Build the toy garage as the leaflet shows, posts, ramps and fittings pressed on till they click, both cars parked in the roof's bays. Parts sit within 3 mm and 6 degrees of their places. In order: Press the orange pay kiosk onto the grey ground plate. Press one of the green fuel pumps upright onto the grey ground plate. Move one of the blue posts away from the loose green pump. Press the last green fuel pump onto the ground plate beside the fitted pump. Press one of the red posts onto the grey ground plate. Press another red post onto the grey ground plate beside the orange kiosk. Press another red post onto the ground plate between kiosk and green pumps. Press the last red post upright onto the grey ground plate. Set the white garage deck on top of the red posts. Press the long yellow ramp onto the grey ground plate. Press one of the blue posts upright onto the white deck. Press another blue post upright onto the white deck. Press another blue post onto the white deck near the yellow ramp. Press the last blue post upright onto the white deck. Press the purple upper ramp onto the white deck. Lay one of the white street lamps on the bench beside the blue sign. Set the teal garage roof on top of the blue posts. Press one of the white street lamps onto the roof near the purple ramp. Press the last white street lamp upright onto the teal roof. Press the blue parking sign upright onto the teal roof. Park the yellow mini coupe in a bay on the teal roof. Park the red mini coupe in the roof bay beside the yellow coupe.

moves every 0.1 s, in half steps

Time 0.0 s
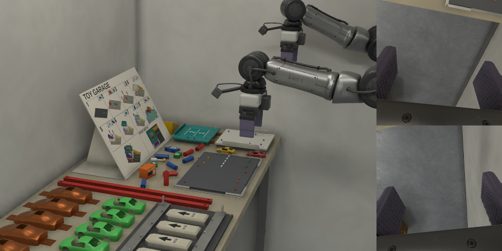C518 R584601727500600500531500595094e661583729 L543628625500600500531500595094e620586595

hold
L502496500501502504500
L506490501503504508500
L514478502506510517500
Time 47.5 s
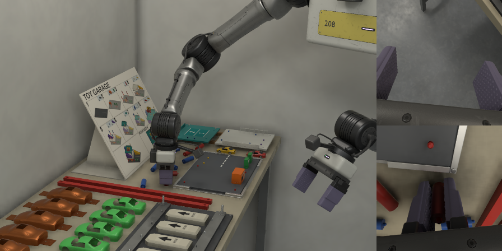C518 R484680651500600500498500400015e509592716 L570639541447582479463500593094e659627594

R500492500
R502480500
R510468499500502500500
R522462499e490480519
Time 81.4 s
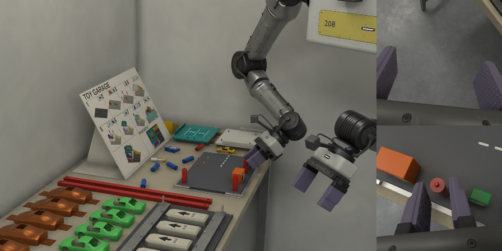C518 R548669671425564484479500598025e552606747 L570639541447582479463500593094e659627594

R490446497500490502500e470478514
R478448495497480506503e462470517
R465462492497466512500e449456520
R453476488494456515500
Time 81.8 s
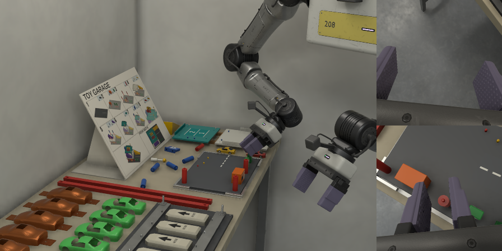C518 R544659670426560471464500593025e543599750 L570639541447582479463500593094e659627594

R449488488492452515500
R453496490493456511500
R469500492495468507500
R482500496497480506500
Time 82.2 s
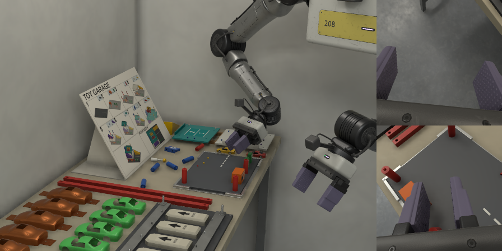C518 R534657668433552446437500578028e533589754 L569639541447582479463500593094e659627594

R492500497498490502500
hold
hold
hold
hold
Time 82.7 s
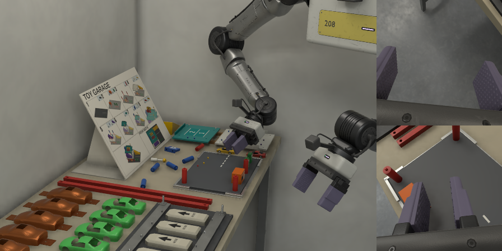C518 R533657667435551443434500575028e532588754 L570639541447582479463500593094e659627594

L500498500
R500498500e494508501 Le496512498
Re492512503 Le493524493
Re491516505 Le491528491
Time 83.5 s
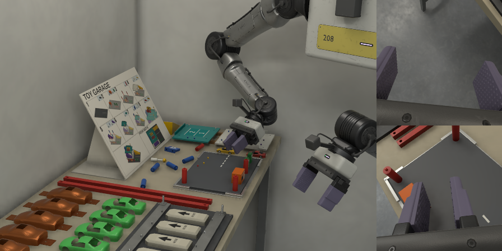C518 R533657667435550443434500575028e529593756 L570639541447582479463500593094e656637591

R500500500e491520507 Le486536486
Re491518505 Le485532488
Re493516505 Le487528488
R500502500e496514503 Le489522491
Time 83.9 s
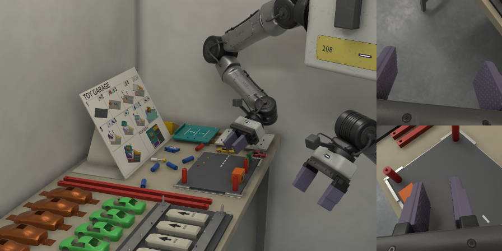C518 R533657667435550443434500575028e527596757 L570639541447582479463500593094e653644588

Re496510501 L500502500
hold
hold
hold
hold
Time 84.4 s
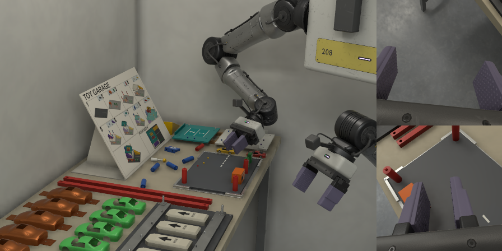C518 R533657667435550443434500575028e526598757 L570639541447582479463500593094e652646588

hold
R497502512500498498500
R491504527503496494500
R483508554509492491500
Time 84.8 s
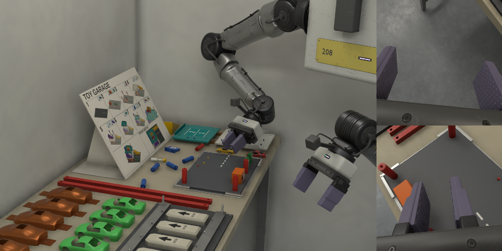C518 R532658671438553442432500574028e525594759 L570639541447582479463500593094e652646588

R476512578514488488500
R470516599516482484500
R464518610518480482500
R463518618520482482500
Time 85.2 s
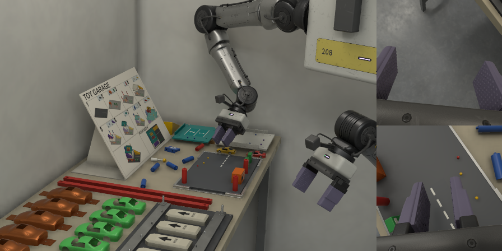C518 R526661690451565442424500565028e519570763 L570639541447582479463500593094e652646588

R465518619520482484500
R465518619522480485500
R463518618522480485500
R466520611522482487500
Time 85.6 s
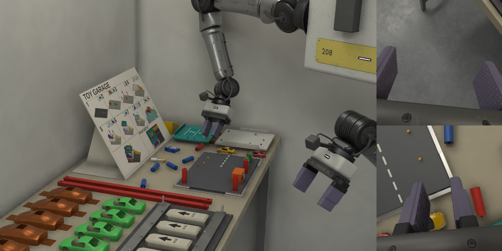C518 R517665720469580449414500552028e516551762 L570639541447582479463500593094e652646588

R472522599520484488500
R478526576515488492500
R484526550511492495500
R493522523
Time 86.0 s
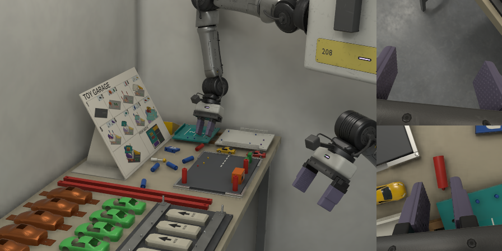C518 R513670735478586455410500545028e515549762 L570639541447582479463500593094e652646588

R497516506
R500508500
hold
hold
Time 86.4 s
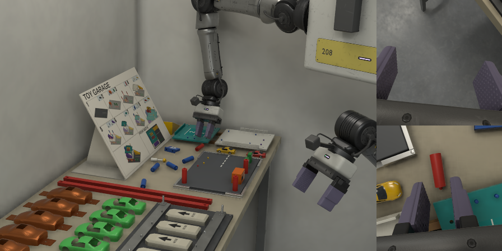C518 R513672735478586455411500545028e516551762 L570639541447582479463500593094e652646588

R497508492
R494518483
R491526477
R489530476
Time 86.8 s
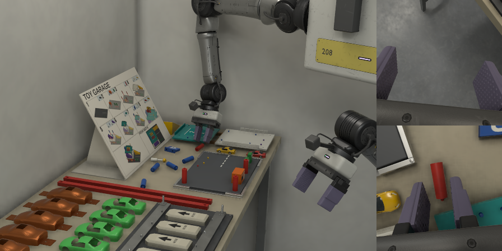C518 R511676731478586455411500545028e516554763 L570639541447582479463500593094e652646588

R492524483502500500500
R497516494
hold
hold
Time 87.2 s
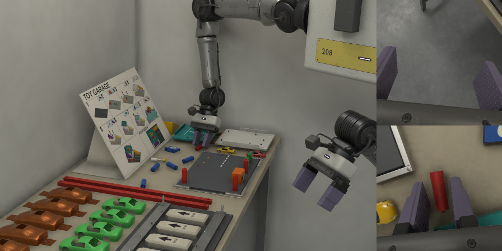C518 R510679730478587456411500545028e517558763 L570639541447582479463500593094e652646588

R500500502500500500472
hold
hold
hold
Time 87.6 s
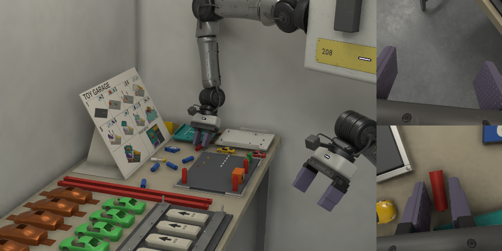C518 R510679730478587456411500545020e517558763 L570639541447582479463500593094e652646588

hold
hold
hold
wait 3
R500490500
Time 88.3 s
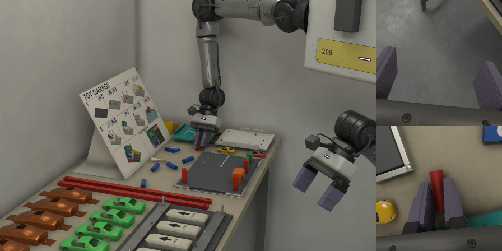C518 R510679730478587456411500545014e517558763 L570639541447582479463500593094e652646588

R500478500
R500458500
R500440500
R500422500
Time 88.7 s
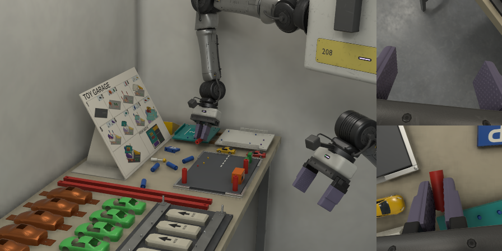C518 R511670730478587456411500545014e515549762 L570639541447582479463500593094e652646588

R500414500
R500410498
R498412498
R492416497498504502500
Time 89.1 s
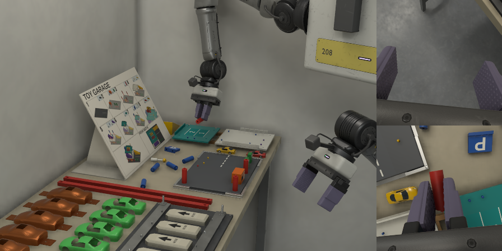C518 R511653730478587456411500545014e515529756 L570639541447582479463500593094e652646588

R482426496495510505500
R457448491495522511500
R429470487492536517500
R403492482491550523500
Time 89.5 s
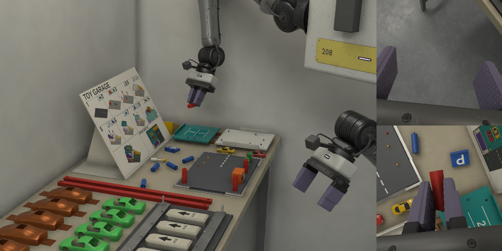C518 R501639728464583458420495559014e517519754 L570639541447582479463500593094e652646588

R388510480494560530500e489542511
R391520484501564528500e474556499
R404522494505566523500e474560499
R425526505512566514500e479558503
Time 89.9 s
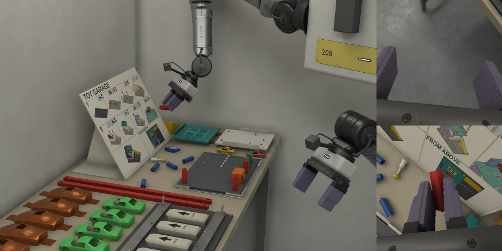C518 R478642725433572482457483589014e513530755 L570639541447582479463500593094e651647587

R448532514516566502500e485564506
R470536516517566490500e491566509
R486538514516566482500e498574514
R505540507514564469500
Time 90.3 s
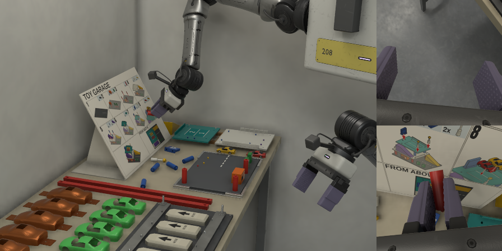C518 R470649728438575524503472596014e511544757 L570639541447582479463500593094e652646588

R530538490508558455500
R550534470503550444500
R566530454498544435500
R574522443491538430500
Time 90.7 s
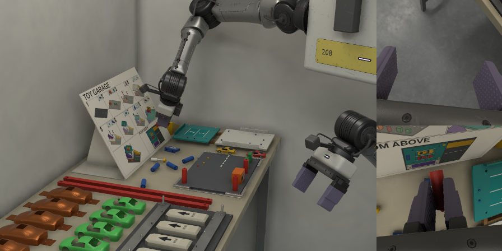C518 R479657723486589543527462589014e515565760 L570639541447582479463500593094e652646588

R571508434482530431500
R563490429474522436500
R558472425465514439500
R550460424461508441500
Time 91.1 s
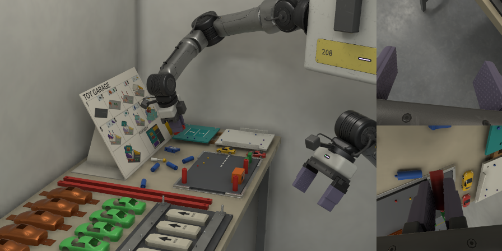C518 R494655707538590523523467591014e516578758 L570639541447582479463500593094e652646588

R546452423459502442500
R546448423459496440500
R543452427461492441500
R536468438468492448500e495556461
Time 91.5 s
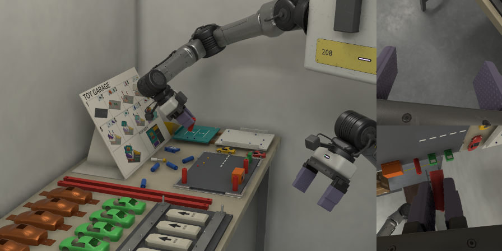C518 R502645692570572502513486598014e516589753 L570639541447582479463500593094e652646588

R528494453477492459500e491542461
R518524470485494472500e490532465
R510554485494498487500e492526471
R504574497499500496500e499530474
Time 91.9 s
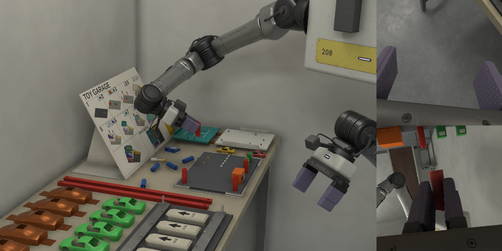C518 R507648683587550496505499600014e514597745 L570639541447582479463500593094e652646588

R500580500
R500578500
R500570500
R500556502
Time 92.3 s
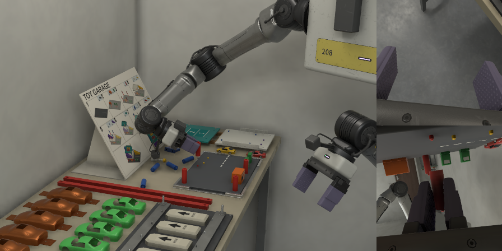C518 R507663683587549495505500600014e516606739 L570639541447582479463500593094e652646588

R500536500
R500520500
hold
hold
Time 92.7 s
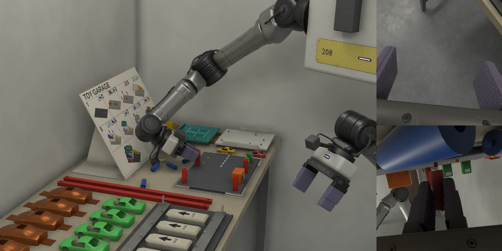C518 R507670683587549496505499600014e517609737 L570639541447582479463500593094e652646588

hold
R500502502
R502506502498500498500
R502506500
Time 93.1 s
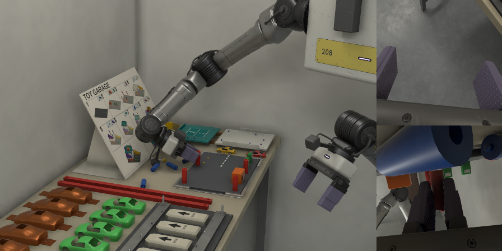C518 R508671683587549495505500600014e517609737 L570639541447582479463500593094e652646588

R500504500
R498506500
R500508500
R502510500
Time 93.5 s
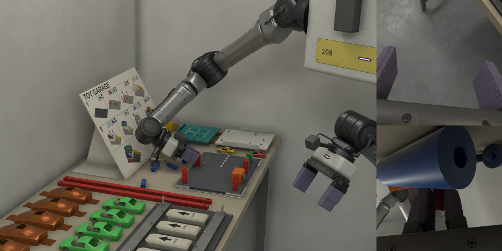C518 R508672683587548495505500600014e517610736 L570639541447582479463500593094e652646588

R504512500
R506516501
R508520501
R508520501
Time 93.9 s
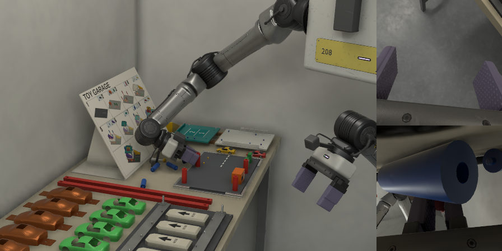C518 R507673683588547495505500600014e517611735 L569639541447582479463500593094e652646588

hold
R504510500
R502502500
R502500500
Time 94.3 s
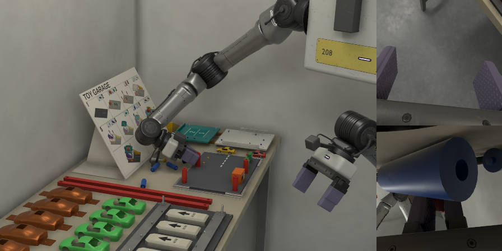C518 R508673683588548495505500600014e517610735 L570639541447582479463500593094e652646588

hold
hold
R500500500
R500500500500500500511
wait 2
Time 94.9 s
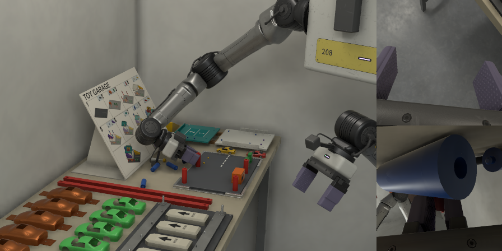C518 R508673683587548495505500600017e517610736 L570639541447582479463500593094e652646588

hold
hold
hold
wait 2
R500492500
